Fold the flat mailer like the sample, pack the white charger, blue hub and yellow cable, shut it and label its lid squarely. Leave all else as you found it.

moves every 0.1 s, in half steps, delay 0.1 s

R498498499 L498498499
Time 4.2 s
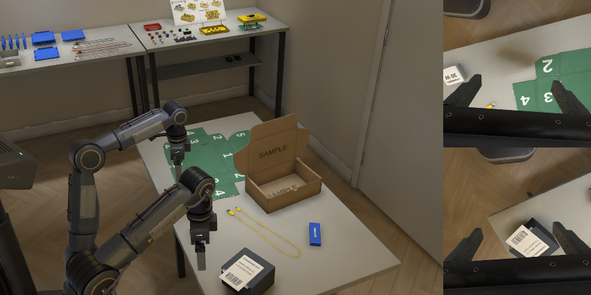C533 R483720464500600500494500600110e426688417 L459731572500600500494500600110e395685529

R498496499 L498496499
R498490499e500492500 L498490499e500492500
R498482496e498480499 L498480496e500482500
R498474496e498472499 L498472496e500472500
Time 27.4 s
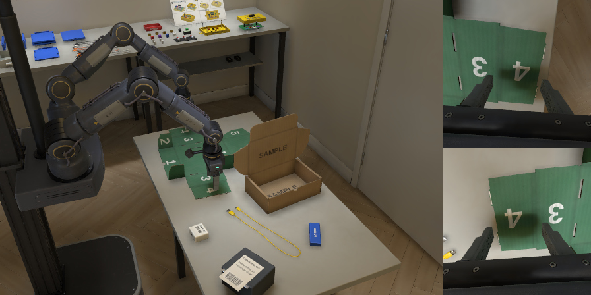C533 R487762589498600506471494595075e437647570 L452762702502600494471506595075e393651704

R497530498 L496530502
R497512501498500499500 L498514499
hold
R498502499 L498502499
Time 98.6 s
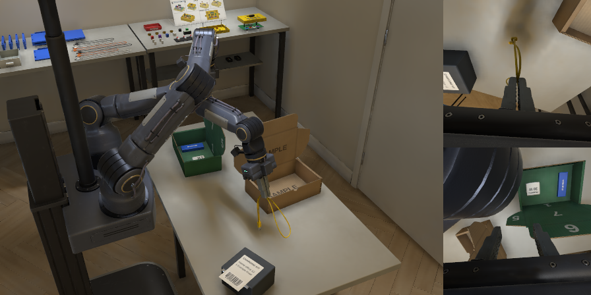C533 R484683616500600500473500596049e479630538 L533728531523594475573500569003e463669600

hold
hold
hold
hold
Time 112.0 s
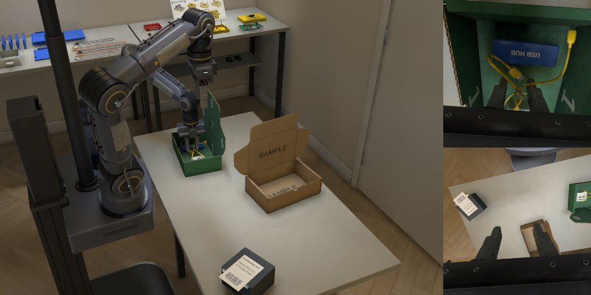C533 R484646538500600500473500596049e429611487 L464761651500600500596500527030e404669688

L500484500
L498468499
L497452498
L498440499
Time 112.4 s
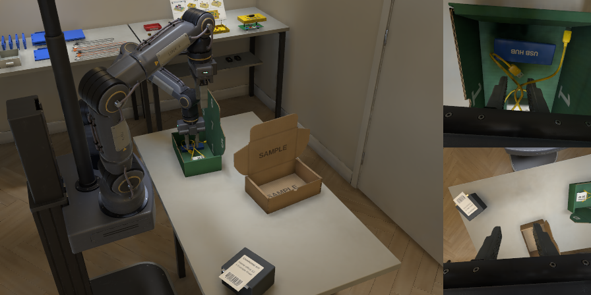C533 R484646538500600500473500596049e429611487 L464754651500600500596500527030e402665687

L498436499e483466493
L499440497e484472494
L498464499
L498486499
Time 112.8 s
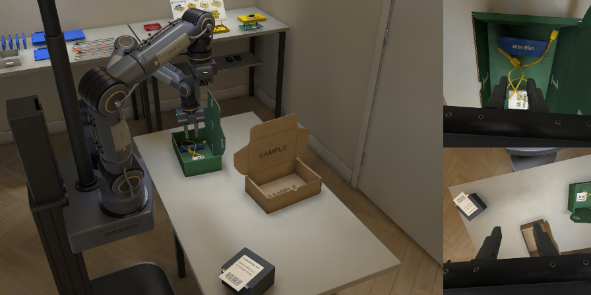C533 R484646538500600500473500596049e429610487 L464743651500600500596500527030e399659686

hold
hold
hold
hold
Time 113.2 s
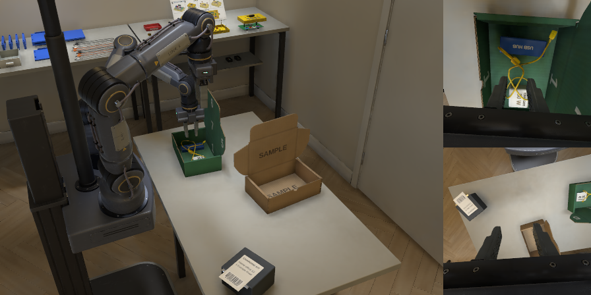C533 R484646538500600500473500596049e429610487 L464743651500600500596500527030e399659686

B499502500
B495508499
B490518498
B484530497
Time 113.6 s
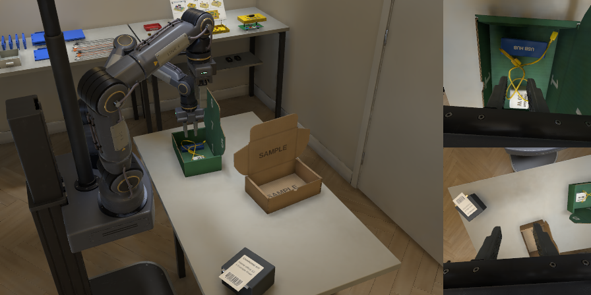C533 R481646540499600500473500596049e425610490 L462743652499600500596500526030e397659688

B478540496
B474548496
B470554495
B469557495
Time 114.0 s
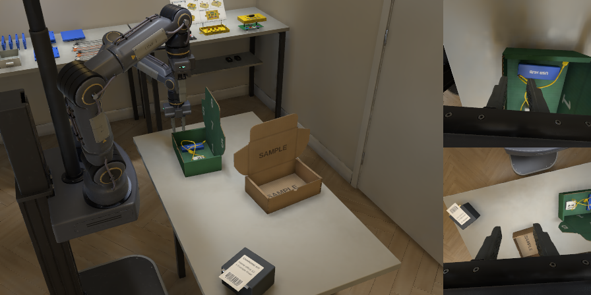C533 R463646552500600500474500597049e407610502 L445743665500600500597500525030e381658701

B468557495
B470555495
B472551495
B475546496
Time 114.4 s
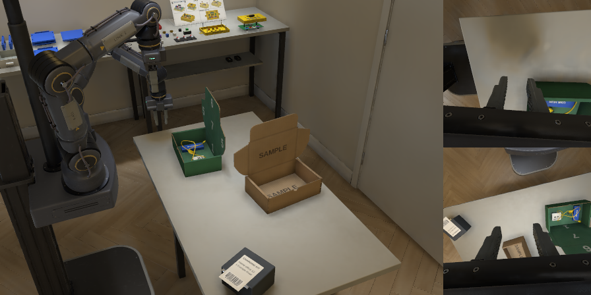C533 R443645566500600500476500597049e390610515 L427743679500600500597500524030e366659714

B480536497
B485527497
B491516498
hold
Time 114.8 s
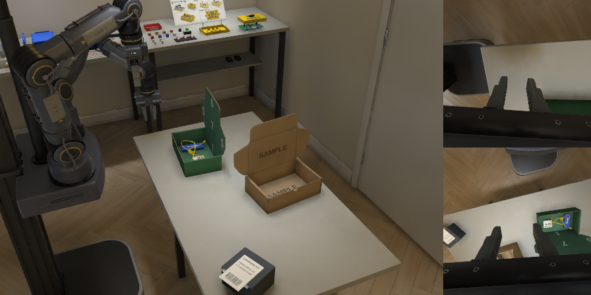C533 R429645576500600500477500597049e373610527 L415743689500600500597500523030e352659726

hold
hold
hold
hold
